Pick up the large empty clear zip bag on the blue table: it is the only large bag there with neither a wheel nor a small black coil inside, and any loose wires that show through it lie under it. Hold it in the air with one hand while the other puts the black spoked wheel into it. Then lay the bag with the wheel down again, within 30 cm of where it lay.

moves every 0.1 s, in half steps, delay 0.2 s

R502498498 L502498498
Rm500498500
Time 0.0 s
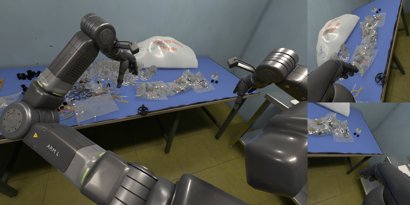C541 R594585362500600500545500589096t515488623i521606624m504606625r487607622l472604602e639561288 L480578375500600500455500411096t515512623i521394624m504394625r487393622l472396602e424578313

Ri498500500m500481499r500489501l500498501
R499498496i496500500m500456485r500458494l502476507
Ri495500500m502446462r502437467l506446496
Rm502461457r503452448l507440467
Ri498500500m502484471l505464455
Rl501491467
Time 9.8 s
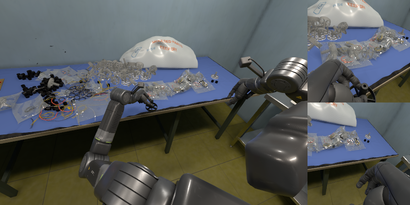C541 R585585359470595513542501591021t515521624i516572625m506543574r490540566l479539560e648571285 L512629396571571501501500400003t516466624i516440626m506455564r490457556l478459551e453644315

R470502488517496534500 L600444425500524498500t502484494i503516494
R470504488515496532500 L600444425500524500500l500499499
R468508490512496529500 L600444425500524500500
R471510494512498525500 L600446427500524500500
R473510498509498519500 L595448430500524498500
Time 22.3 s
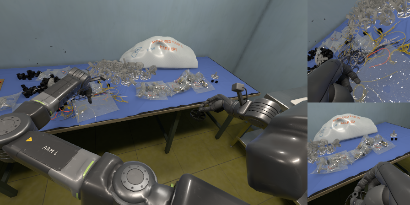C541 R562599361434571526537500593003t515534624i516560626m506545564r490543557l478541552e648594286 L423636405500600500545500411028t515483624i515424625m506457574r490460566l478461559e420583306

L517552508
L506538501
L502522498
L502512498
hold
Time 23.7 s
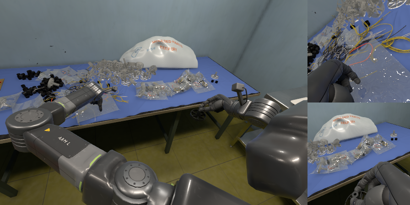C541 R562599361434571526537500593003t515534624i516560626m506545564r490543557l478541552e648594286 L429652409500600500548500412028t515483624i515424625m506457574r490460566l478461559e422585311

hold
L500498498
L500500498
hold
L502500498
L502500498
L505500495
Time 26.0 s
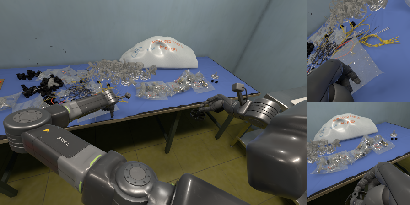C541 R562599361434571526537500593003t515534624i516560626m506545564r490543557l478541552e648594286 L448655399500600500548500412028t515483624i515424625m506457574r490460566l478461559e422584310

L475456494
L448450491
L426448489
L409448485
L407452485
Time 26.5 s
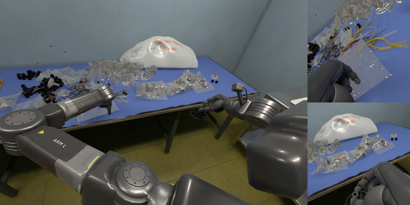C541 R562599361434571526537500593003t515534624i516560626m506545564r490543557l478541552e648594286 L441646398499600500548501412028t515483624i515424625m506457574r490460566l478461559e419581304

L428464488
L452476491
L477486493
hold
L500496498
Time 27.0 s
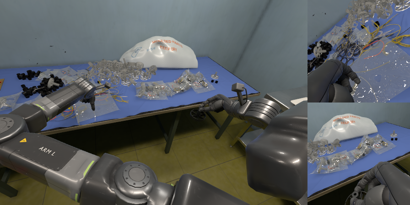C541 R562599361434571526537500593003t515534624i516560626m506545564r490543557l478541552e648594286 L423638396499600500548501412028t515483624i515424625m506457574r490460566l478461559e417578297

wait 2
Lt500501501i500498501m500500501
Lt500507501i501491501m499499511r500500503l501501501
Lt500517501i503481501m498488532r499498527l502503513
Lt500524499i505479499m498461546r497473551l499491538
Lt500521498i503485498m498442536r497440548l493459546
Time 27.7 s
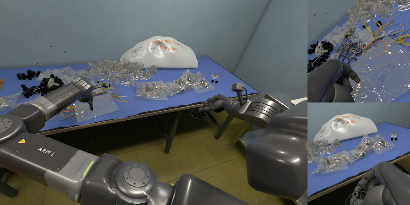C541 R562599361434571526537500593003t515534624i516560626m506545564r490543557l478541552e648594286 L423638396499600500548501412051t515495625i517407627m505451600r489461585l480464569e417578297

Li503490498m500459517r499443525l492435526
Lm500478501r500468505l493449504
Lm500490499r500486498l500478495
Lr500492498l501492496
Ll501495497
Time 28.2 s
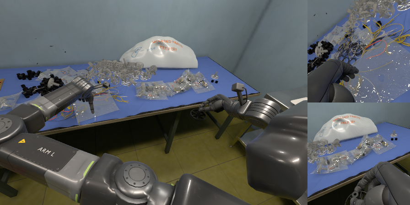C541 R562599361434571526537500593003t515534624i516560626m506545564r490543557l478541552e648594286 L423638396499600500548501412096t515512623i521396625m504397626r487399623l471400605e417578297

hold
Lt500491501i500505500m500505499r500506500l500506503
Lt500485501i500511500m500511499r500512500l500510505
Lt500486501m500512500r500512500l500510505
Rt502506498i501493497 Lt500488500i501506499m500513501r500512500l500511503
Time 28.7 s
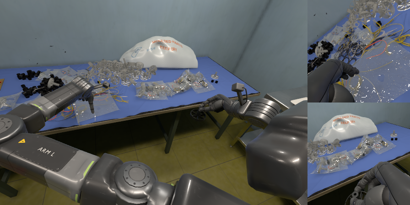C541 R562599361434571526537500593003t515534624i516560626m506545564r490543557l478541552e648594286 L423638396499600500548501412086t515503624i520403627m504400625r488401622l473404607e417578297

Lt500488500i501508500m500513501r500512500l500511501
Lt500488500i500512500m500512500r500512500l500506500
Lt500496500i500511500m500510500r500510500l500504500
Lt500497500i500504500r500505500l500503500
Lt500502500m500501500r500503500l500503500
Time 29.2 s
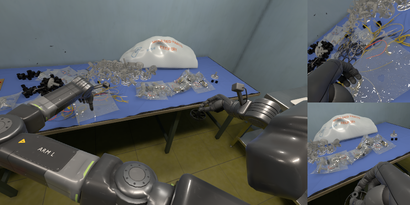C541 R562599361434571526537500593004t516534624i516559625m506545564r490543557l478541552e648594286 L423638396499600500548501412051t515486625i521419626m504420626r488420622l473418609e417578297

Lt500492499i500505499m500502499
Lt500499500i500503500m500501500
Lt500494500i500503500m500503500
Lt500501500i500500501m500501500
Li499500500m500499500
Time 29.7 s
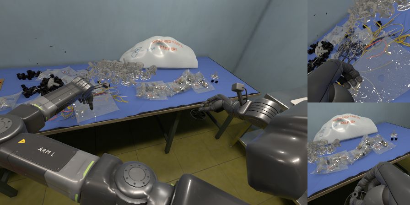C541 R562599361434571526537500593004t516534624i516559625m506545564r490543557l478541552e648594286 L423638396499600500548501412042t515481624i521424626m504424625r488423622l473421609e417578297

Rt500508498 Li500500499m500499500
hold
L507502505
L515512520i500500501
L528530540
L539548559
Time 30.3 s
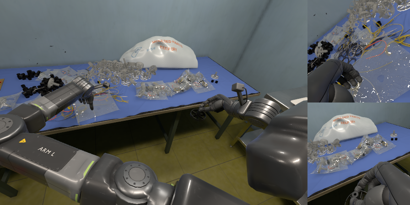C541 R562599361434571526537500593003t516534624i516560625m506545564r490543557l478541552e648594286 L424639397499600500548501412044t515483624i521423625m504423625r488423622l473421609e417578299

L541558557500502498500
L530558540
L515546518
L505530505
L502514500
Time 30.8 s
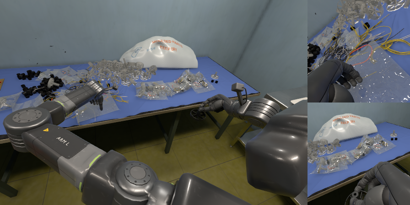C541 R562599361434571526537500593003t516534624i516560625m506545564r490543557l478541552e648594286 L431652408500600500547499412044t515483624i521424626m504423625r488423622l473421609e422585312

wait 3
L500498498
hold
hold
L502500498
hold
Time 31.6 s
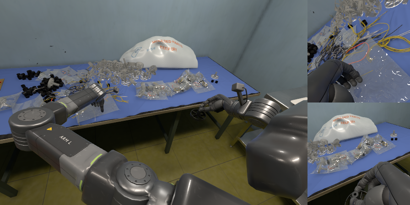C541 R562599361434571526537500593003t516534624i516560625m506545564r490543557l478541552e648594286 L431655409500600500547500412044t515483624i521424626m504423625r488423622l473421609e423585312

L502500498
hold
L502500498i500499499
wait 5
Li500500501
hold
hold
L500500498
hold
hold
L505500495i501499500
L513500490
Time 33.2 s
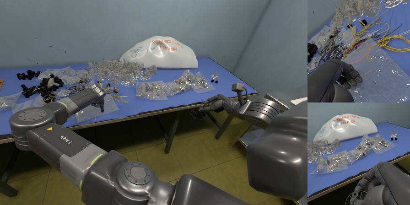C541 R562599361434571526537500593003t516534624i516560625m506545564r490543557l478541552e648594286 L431655409500600501548500412044t515483624i521424626m504423625r488423622l473421609e423586313

L526500484
L537498476
L547498473
L552498470
L550498470i500501500
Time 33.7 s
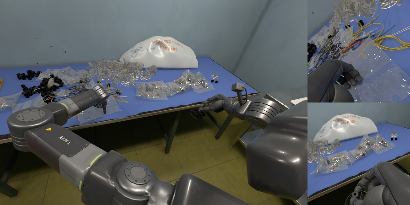C541 R562599361434571526537500593003t516534624i516560625m506545564r490543557l478541552e648594286 L439655405500600501548501412045t515483624i522422626m504423625r488423622l473421609e422585311

L548500471
L539500476
L534500481
L522500487
Li499502499
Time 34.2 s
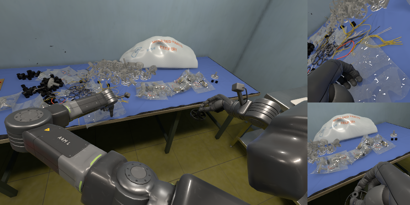C541 R562599361434571526537500593003t516534624i516560625m506545564r490543557l478541552e648594286 L448655399500600501548501412045t515483624i521423626m504423625r488423622l473421609e422584311

Lt500501500
hold
Li500499500
hold
hold
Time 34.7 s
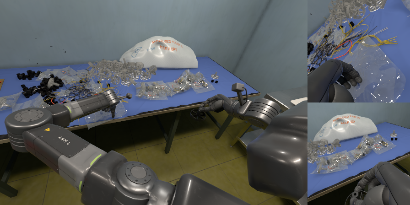C541 R562599361434571526537500593003t516534624i516560625m506545564r490543557l478541552e648594286 L449655399500600500548500412045t515483624i521424625m504423625r488423622l473421609e422584311

hold
L502490498i500500501
L500482498t499501501
L488470498498498500500
L469462494
L438458491t500499500
Rt500508498i501494499 L409462487
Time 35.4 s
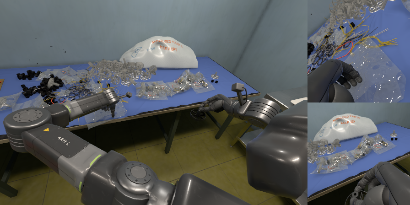C541 R562599361434571526537500593003t516534624i516560625m506545564r490543557l478541552e648594286 L448652399500600499548500412046t514484625i521423626m504423625r488423622l473421609e421583309

L391468486
L393474485
L417480488
L444486490
L473490494
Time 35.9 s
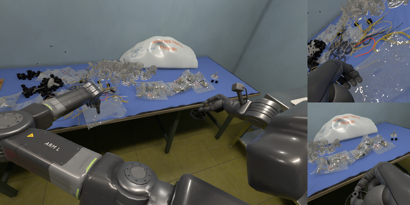C541 R562599361434571526537500593003t515535624i516561626m506545564r490543557l478541552e648594286 L425644396500600499548499412045t515483625i521423626m504423625r488423622l473421609e418577299

hold
hold
hold
Lt500502500i500498500m500498500r500498500l500498500
Lt500507500i500492500m500493500r500493500l500493500
Lm500493500r500493500
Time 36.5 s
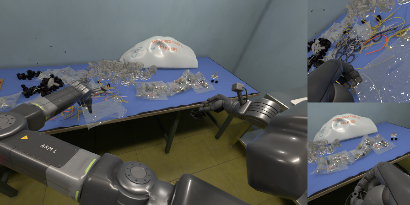C541 R562599361434571526537500593003t515535624i516561626m506545564r490543557l478541552e648594286 L420643395500600499548499412046t515484625i521423626m504423625r488422622l472420609e417576298

Ll500496500
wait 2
L500500498
L495512497500498500500
L492526497500494500500
L490540497502492498500
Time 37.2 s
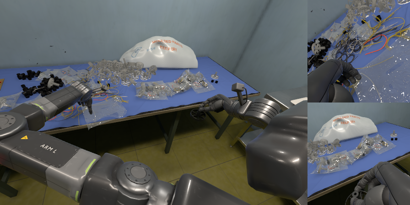C541 R562599361434571526537500593003t515535624i516561626m506545564r490543557l478541552e648594286 L420644395500600499548499412059t514490625i521416626m504416625r488415622l472413609e417576298

L490548497502494498500
L493538497500496500500
L497524496
hold
hold
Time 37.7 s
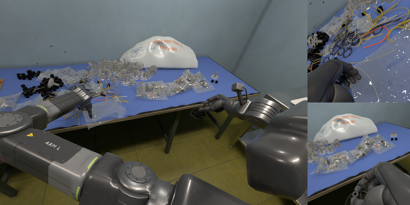C541 R562599361434571526537500593003t515535624i516561626m506545564r490543557l478541552e648594286 L418653395501600499552499415060t515490625i521416626m504416625r488415622l472413609e418578301

L502498498
Rt502506498i501492497
hold
L500496498
hold
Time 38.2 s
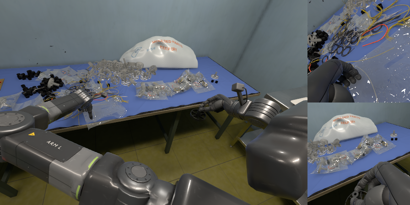C541 R562599361434571526537500593003t515534624i516560625m506545564r490543557l478541552e648594286 L418655395501600499552499415060t515490625i521416626m504416625r488415622l472413609e418578301

Ri501494499 L500498498
hold
L502500498
L502500498
hold
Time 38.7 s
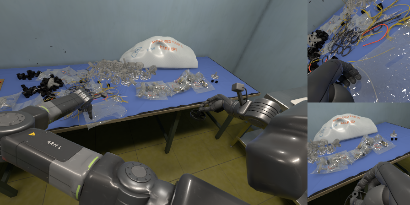C541 R562599361434571526537500593003t516534624i516560626m506545564r490543557l478541552e648594286 L418655395501600499552499415060t515490625i521416626m504416625r488415622l472413609e418578301

L502500498
hold
Li501500499
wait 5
Lt501498499i500506500m500505500r500505500l500505500
hold
Lt500496500i500506501m500505500r500505500l500504500
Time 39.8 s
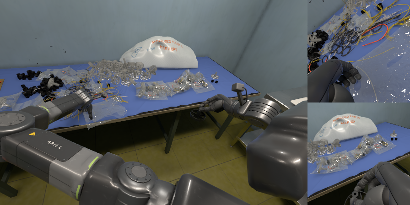C541 R562599361434571526537500593003t516534624i516560626m506545564r490543557l478541552e648594286 L418655395500600500552500415056t515489624i521419625m504418625r488418622l472417609e418578301

Lt500495500m500504500r500503500l500503500
hold
Lt501488498i500507499m500503499r500505500l500505500
Lt502475495i499515498m500507499r500506500l500505500
Lt502473494i499517497m500508499r500506500l500505500
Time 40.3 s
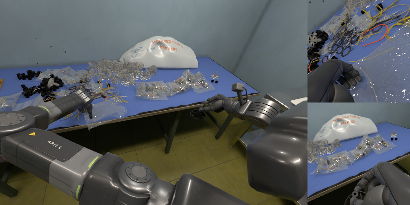C541 R562599361434571526537500593003t516534624i516560626m506545564r490543557l478541552e648594286 L418655395500600500552500415044t515482624i521422625m504423625r488423622l472422609e418578301

Lt501487497i500510498m500507499r500506500l500506500
Lt498518504i501491501m500497501r500498500l500498500
Lt498525505i501485502m500491501r500493500l500494500
Rt500506498i501492497 Li500488502m500492502
Li500493501m500494501
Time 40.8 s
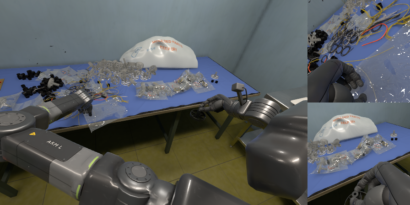C541 R562599361434571526537500593003t516534624i516560626m506545564r490543557l478541552e648594286 L418655395500600499552499415033t515476624i521429624m504427624r488426622l472424609e418578301

Li500495501
hold
Rt501508498i500494498
Lm500499501
hold
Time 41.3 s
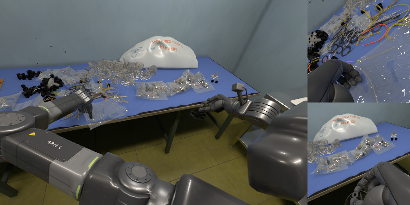C541 R562599361434571526537500593003t515534624i516559625m506545564r490543557l478541552e648594286 L418655395500600500552499415047t515484624i521422626m504422625r488422622l472421609e418578301

Li500499500m500500501
hold
Lt500496500i500505500m500504500r500505500l500504500
Lt500495501m500506500
Lt500495500i500506499r500505500l500504500
Lt500496500i500506500m500506500r500505500l500505500
Lt500495500i500505500m500506500r500505500
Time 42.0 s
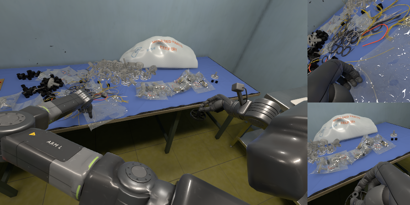C541 R562599361434571526537500593003t515534624i516560625m506545564r490543557l478541552e648594286 L418655395500600500552500415039t515480625i521426626m504426626r488427622l472425609e418578301

Li500505500m500506500r500505500l501505500
Lt500496500i500506500m500506500r500505500l501505500
Lt500495500i500505500m500506500r500505500l500505500
Lt500495500i500505500m500506500r500505500l500505500
Lt500495500i500506500m500506500r500505500l500505500
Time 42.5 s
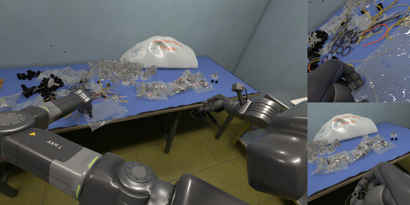C541 R562599361434571526537500593003t515534624i516560625m506545564r490543557l478541552e648594286 L418655395500600500552499415024t515474625i521434626m504434626r488435622l473432609e418578301

Lt500495500i500506500m500506500r500505500l500506500
Lt500494500i500506500m500506500r500505500l500506500
Lt500494499i500507499m500506499r500505500l500506500
Lt500494499i500507499m500506499r500506500l500506500
Lt500494500i500507500m500505500r500506500l500506500
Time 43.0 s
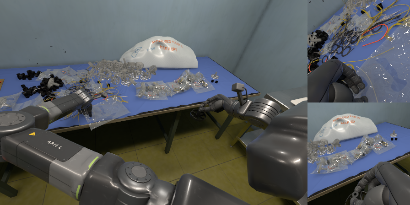C541 R562599361434571526537500593003t515534624i516560625m506545564r490543557l478541552e648594286 L418655395500600500552499415007t515465625i521443626m504445626r488443622l472442610e418578301

Li500506500m500504500r500506500l500506500
Lt500495500i500507498m500505500r500506500l501505500
L502498498t500494500m500505500
Lt500493499
Lt500491499
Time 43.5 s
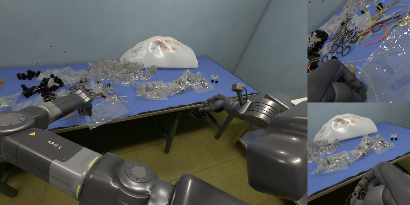C541 R562599361434571526537500593003t515534624i516560625m506545564r490543557l478541552e648594286 L418655395500600499552499415000t515462626i521452625m504451626r487453622l473451610e418578301

Lt501484494i499507497m500505497
Lt503470487i498514494m501509495
Lt505457478i497520490m502512493
hold
Lt507462480
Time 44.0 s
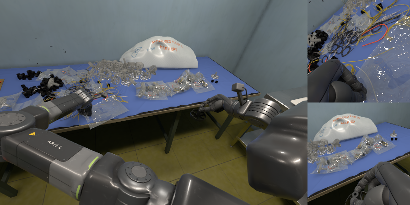C541 R562599361434571526537500593003t515534624i516560625m506545564r490543557l478541552e648594286 L418655395501600499552499415000t513457625i521453625m504455625r488453622l473451610e418578301

hold
L500498498
hold
hold
hold
hold
L502500498
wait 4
